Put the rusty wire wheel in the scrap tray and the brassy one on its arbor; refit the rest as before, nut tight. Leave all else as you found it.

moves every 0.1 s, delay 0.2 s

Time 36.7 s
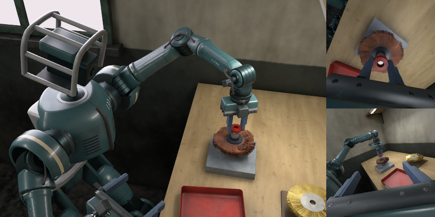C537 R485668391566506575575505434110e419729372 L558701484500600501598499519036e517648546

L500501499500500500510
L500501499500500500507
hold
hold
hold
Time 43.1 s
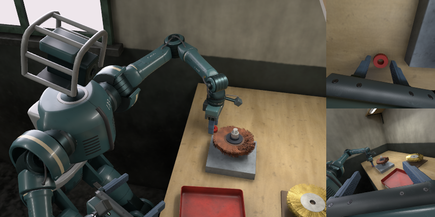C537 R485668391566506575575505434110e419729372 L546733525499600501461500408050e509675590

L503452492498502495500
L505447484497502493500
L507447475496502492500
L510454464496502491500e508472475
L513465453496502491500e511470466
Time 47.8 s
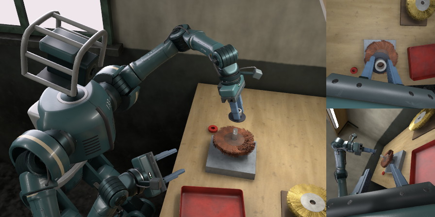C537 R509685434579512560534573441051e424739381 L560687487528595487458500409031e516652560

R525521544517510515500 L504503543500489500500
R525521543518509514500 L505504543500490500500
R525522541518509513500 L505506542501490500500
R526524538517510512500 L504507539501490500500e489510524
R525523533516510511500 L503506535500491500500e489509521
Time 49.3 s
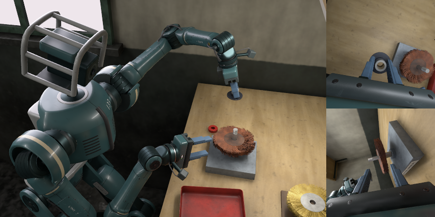C537 R535708471589517543485599493051e443756425 L565692524530595497488501401031e508662585

R519507508504500494500
R521503510504500494500
R520501510503500494500
R517500509503501495500
R511499506502501497500
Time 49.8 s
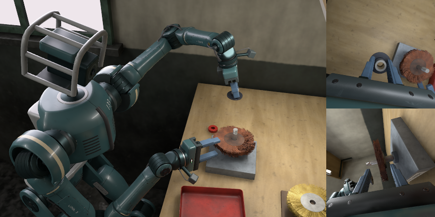C537 R544711475590505544495600499051e441757428 L565692524530595497488501401031e508662585

R505499503501500499500
hold
R500500500
R500500500500500500460
R500500500500500500460
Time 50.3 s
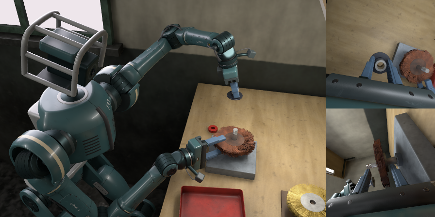C537 R548711477590500543499600501051e443757431 L565692524530595497488501401031e508662585

R500500500500500500460
R500500500500500500462
hold
hold
hold
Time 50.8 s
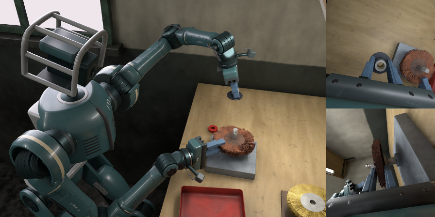C537 R548711477590501543499600501019e443757431 L565692524530595497488501401031e508662585

hold
hold
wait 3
R499498500
R499497500
hold
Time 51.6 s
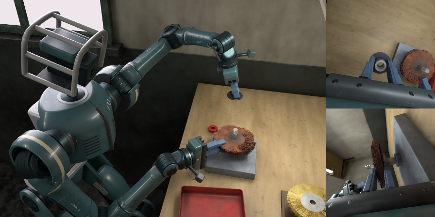C537 R549711477590501543498600501018e443757431 L565692524530595497488501401031e508662585

hold
hold
R499494500
R499488500e505496497
R499479500
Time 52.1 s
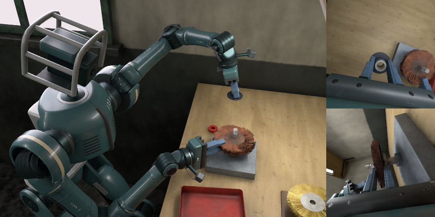C537 R548711477590502543498600501018e443757431 L565692524530595497488501401031e508662585

R500472500
R500467500
R500465499501500498500
R500466499e518484496
R499468499e519481486
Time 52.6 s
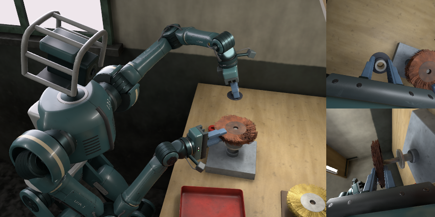C537 R548698477590501544498600501018e449752432 L565692524530595497488501401031e508662585

R498475495500500499500e515484485
R497482490499500500500
R493490478499500503500
R489495464498500505500
R486499455497500506500
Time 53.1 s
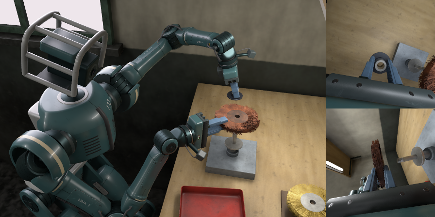C537 R547684474590503544497600500018e458743426 L565692524530595497488501401031e508662585

R484501451496500507500
R484503450496499507500
R484505450496499507500
R484508450496500507500
R484510450496500507500
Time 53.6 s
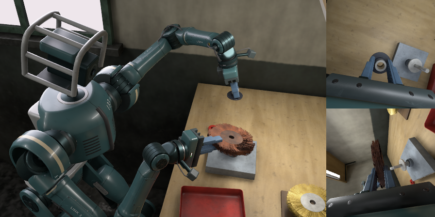C537 R538685449587519545482598492018e455740409 L565692524530595497488501401031e508662585

R484514451497500508500
R484518452497500508500
R486524457496499507500
R488527465496499506500
R492524478498500505500
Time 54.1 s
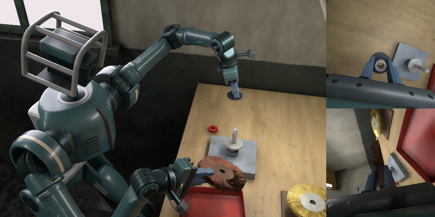C537 R529694422582537543467593484018e445737392 L565692524530595497488501401031e508662585

R497517490499501503500
R499509498
hold
hold
hold
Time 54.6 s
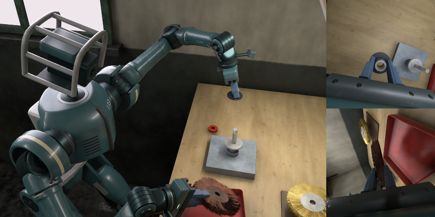C537 R526704414579545542460589481018e437739388 L565692524530595497488501401031e508662585

hold
hold
R500499500
hold
hold
R500499500
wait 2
R500503501
R500508501
R500515501500499498500
R500521501
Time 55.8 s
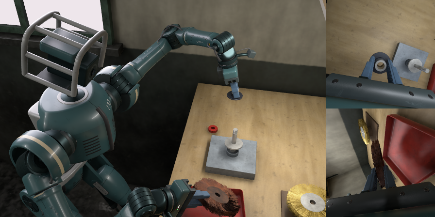C537 R526706414579545542460589481018e437740388 L565692524530595497488501401031e508662585

R500524501
R500523501500500499500
R500517500
R500511500500500500528
R501502501
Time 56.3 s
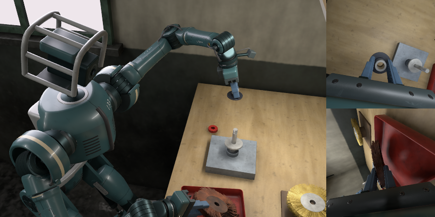C537 R527718415579544542461590480018e430747391 L565692524530595497488501401031e508662585

R502495502500500500500
R501497501497500505500
R499503499494500511500
R497507497492500514500
R494511496491500515500
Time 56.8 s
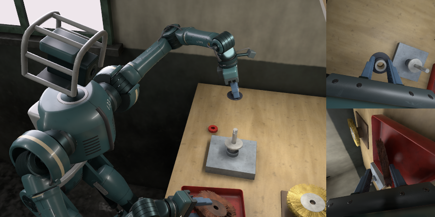C537 R527719415577550541456587477046e431746390 L565692524530595497488501401031e508662585

R492513495491500516500
R491513495491500517500
R492513495491500517500
R492513496491500517500
R493512497491500516500e510479493
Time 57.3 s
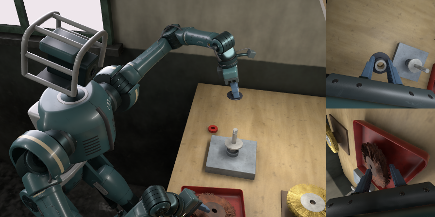C537 R524725413557576531432565465046e438736385 L565692524530595497488501401031e508662585

R495510497492500513500e507478490
R497507497496500508500e504487494
hold
hold
hold
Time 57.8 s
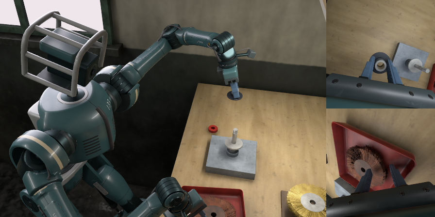C537 R521730412538590521420543458046e443726382 L565692524530595497488501401031e508662585

hold
hold
R500501501
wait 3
R499496499
R497491498e498491493
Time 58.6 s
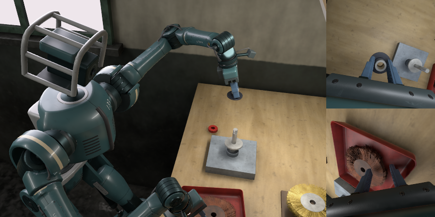C537 R521731412538590521420543458046e443727382 L565692524530595497488501401031e508662585

R493484496e496483487
R491479494500501500524e495479485
R495476495500501499500e496478487
R502477497501502497500e499480491
R518479500502505492500e505487498
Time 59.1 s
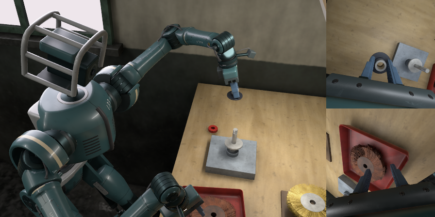C537 R518723410538590520420543458055e441720377 L565692524530595497488501401031e508662585

R535481504503507487500
R547482507503509483500
R553483507504510481500
R556486508505510480500
R557489509505510480500
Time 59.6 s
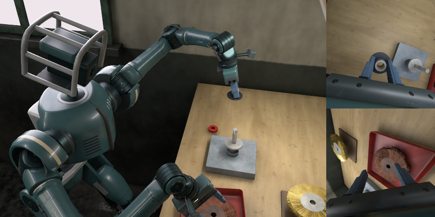C537 R535712412559579518427562470070e446714378 L565692524530595497488501401031e508662585

R557493509506510480500
R557495508506510479500
R554499508506509480500
R548501508506507481500
R535502506505505485500
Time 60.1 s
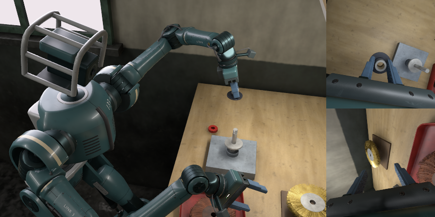C537 R566707416586549512451587490070e456718389 L565692524530595497488501401031e508662585

R522502503503503491500
R510501501501502496500
R503501500
hold
hold
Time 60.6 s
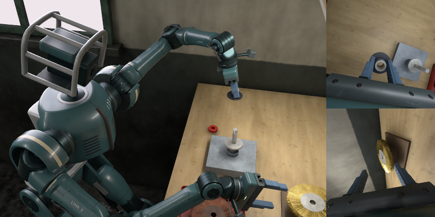C537 R580708418594532508468595498070e461722399 L565692524530595497488501401031e508662585

hold
hold
hold
R499499499
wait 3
R502503501500500499500
R504507502500500498500
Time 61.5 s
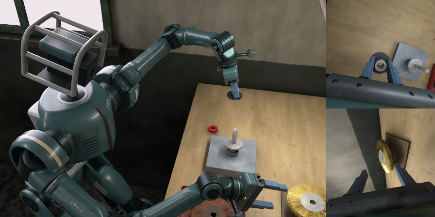C537 R580708418594532508468595498070e461722399 L565692524530595497488501401031e508662585

R507512503501500498500
R511516504501500497500
R515517505500500496500
R519514504500500495500
R523510504500500495500
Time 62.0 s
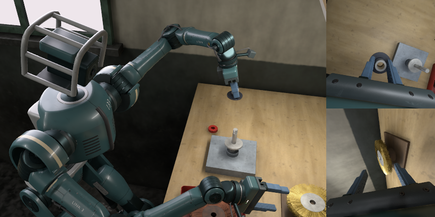C537 R583712419595529508471596499070e462724401 L565692524530595497488501401031e508662585

R524506503500500496500
R522502502500500497500
R519500501500500497500
R513500500500500497500
R506500499
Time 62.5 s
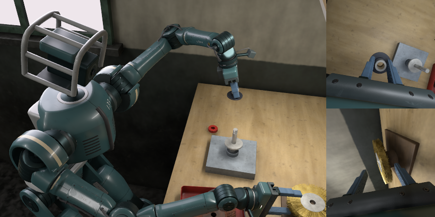C537 R595718421597521508479598499070e468720410 L565692524530595497488501401031e508662585

hold
R501500500
R500500500500500500460
R500500500500500500460
R500500499500500500460
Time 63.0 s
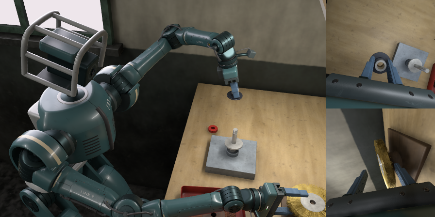C537 R599718421598519509481598499070e470716413 L565692524530595497488501401031e508662585

R500499500500500500460
R500499500500500500460
R500499500500500500462
hold
hold
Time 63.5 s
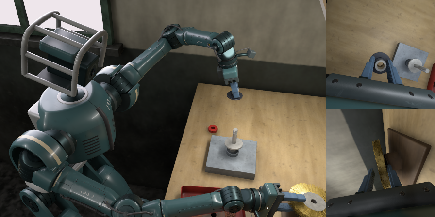C537 R599718421598519509481598499029e470716413 L565692524530595497488501401031e508662585

hold
hold
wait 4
R500498501
hold
hold
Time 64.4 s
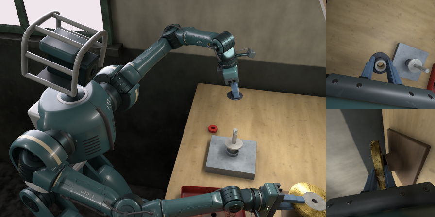C537 R599718421598520509480598498018e471716413 L565692524530595497488501401031e508662585

R499498501
hold
R500497500
R500492500
R499485500
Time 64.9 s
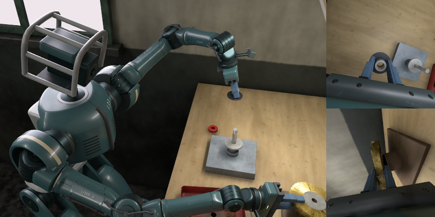C537 R599718421598520509480598499018e471716413 L565692524530595497488501401031e508662585

R499476500
R499468502501499497500
R494462508501497496500
R488461514501495496500e497496488
R480466524501494495500e495504486
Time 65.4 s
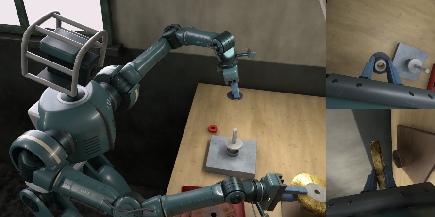C537 R599707422598519510481598499018e471713412 L565692524530595497488501401031e508662585

R473473533502493495500e491516490
R468482538502493495500e491522494
R466487540501493495500
R465494541501493495500
R465496540502493495500
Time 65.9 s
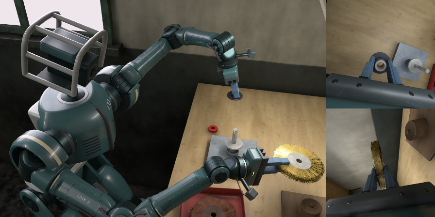C537 R585692438597512522488599499018e467717406 L565692524530595497488501401031e508662585

R465499541502493496500
R465500542502493496500e490522507
R465502542502493495500
R465503540502493495500
R466504539502493495500e489521512
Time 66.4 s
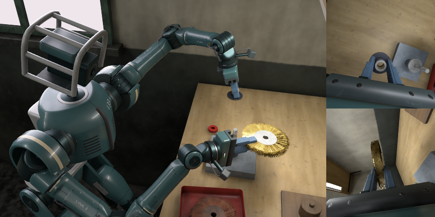C537 R566691460594504534495600500018e462730408 L565692524530595497488501401031e508662585

R469503536501494496500
R477502526501495497500
R485501517501497497500
R493500507501499498500
hold
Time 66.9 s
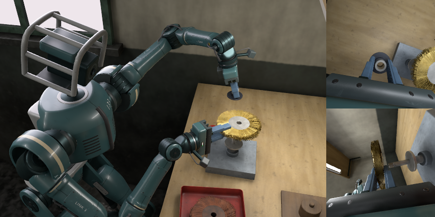C537 R551693477590498543501600501018e457741414 L565692524530595497488501401031e508662585

hold
hold
hold
R500499500
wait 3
R499499499
R498500498
R499501498
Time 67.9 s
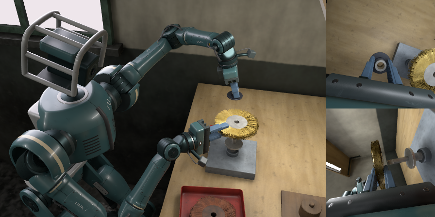C537 R550693478590498543502600502018e456742416 L565692524530595497488501401031e508662585

R499502499500500500500
R499504500
R499504500
R500504500
R500504500
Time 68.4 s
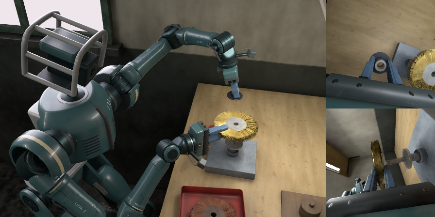C537 R549695478590499544501600501018e455743415 L565692524530595497488501401031e508662585

R500505500501500499500
R500504500e498502498
R499504500
R499503500
R499504501
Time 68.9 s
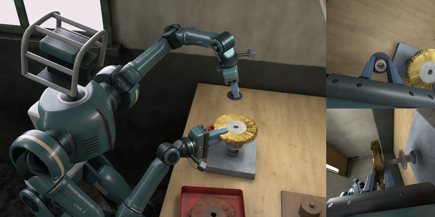C537 R550698478590499543501600501018e454744415 L565692524530595497488501401031e508662585

R500504501
R499504500e496505504
R499504500e496505505
R499504500e496505504
R499506501e497504503
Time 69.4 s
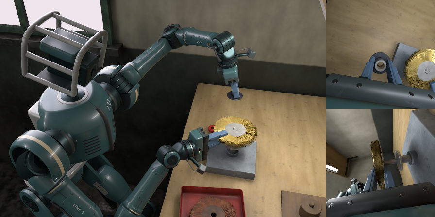C537 R549701478590498543502600502018e452746415 L565692524530595497488501401031e508662585

R499509501e496504502
R500499500500500499500
R500499500500499501500
hold
R499499500500500500500
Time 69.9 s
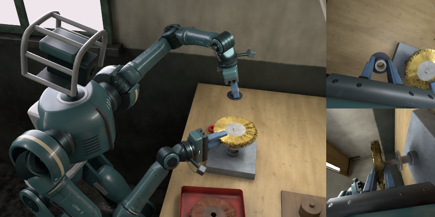C537 R549701478590496543504600502018e450748418 L565692524530595497488501401031e508662585

hold
hold
R500500500500500500500
R501500499500499501500
R502500498
R501501499499500501500
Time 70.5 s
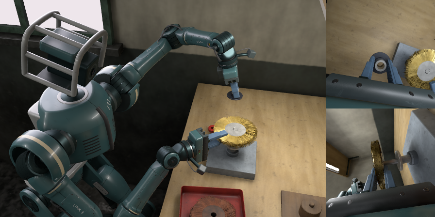C537 R549701478590497543502600502018e451748418 L565692524530595497488501401031e508662585

R499498501
R497497503
R495497505
R497498504
R500498504
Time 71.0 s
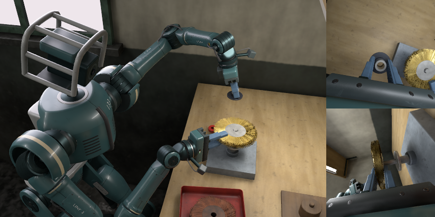C537 R550702478590500543500600500018e452747417 L565692524530595497488501401031e508662585

R502498504
R501498502
R499498500501499498500
R497498499
R496498498
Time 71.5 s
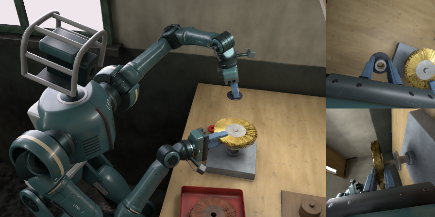C537 R550702478590500543500600501018e452747417 L565692524530595497488501401031e508662585

R497498499
R499498501
R499500501
R499502501
R499504501
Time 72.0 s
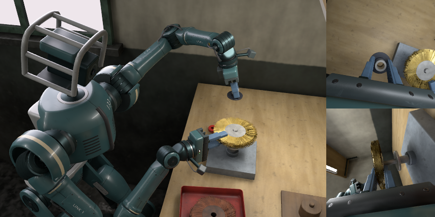C537 R549702478590499543500600501018e451748417 L565692524530595497488501401031e508662585

R499504501
R499504501
R499505501
R499505501
R499504501
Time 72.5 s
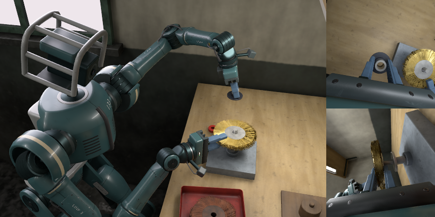C537 R550705478590499543501600501018e450749418 L565692524530595497488501401031e508662585

R499504501
R499504501
R499504501
R499505501
R499505501
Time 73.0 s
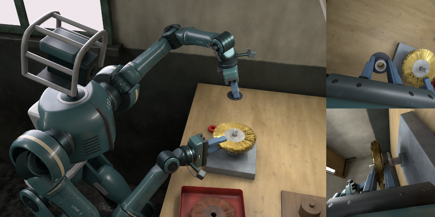C537 R550708478590499543501600501018e448750418 L565692524530595497488501401031e508662585

R499504501e496504503
R499504501e496504503
R499504501e497503502
R499504501e497503501
R499503501e497502500
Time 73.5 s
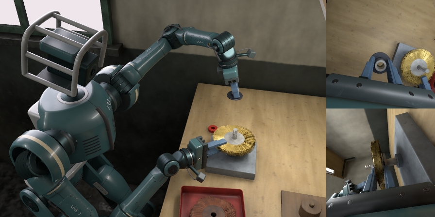C537 R550711478590499543501600501018e446752420 L565692524530595497488501401031e508662585

R499503501e498501500
Re499501499
hold
hold
R500499500501500499500
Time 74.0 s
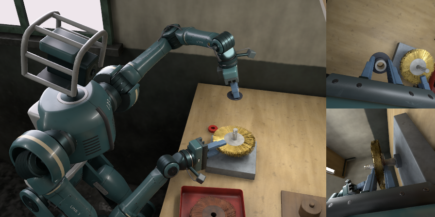C537 R550712478590498543502600502018e445753420 L565692524530595497488501401031e508662585

hold
hold
hold
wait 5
R500500500500500500532
hold
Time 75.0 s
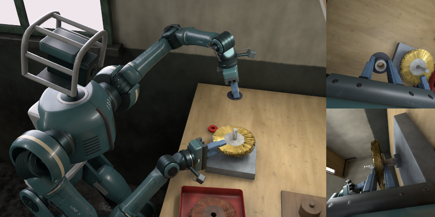C537 R550712478590498543502600502018e445754421 L565692524530595497488501401031e508662585

hold
hold
hold
hold
R497501499 L500499498
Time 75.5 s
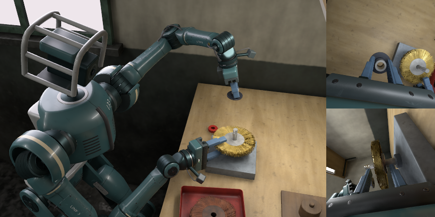C537 R550712478590497543502600502050e445753421 L565692524530595497488501401031e508662585

R492503497499499501500 L499499494500501500500
R485503493499499502500e489506494 L498499487500504500500
R477501489e481512498 L497499478500506500500
R473498487499500501500e481510495 L497499471500507500500
R473497486498500504500 L496499466500508500500
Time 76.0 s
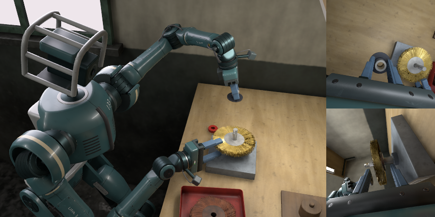C537 R545713476590499543500600501050e442755419 L564692520530595496484501401031e508661584

R475494487496499509500 L496500463500509500500
R477489488492499514500e514484479 L496501462499509500500
R478486487490500518500e528472474 L496503462499509500500
R476485486489500521500 L495504463500509500500
R475484486489499522500 L496504466500509500500
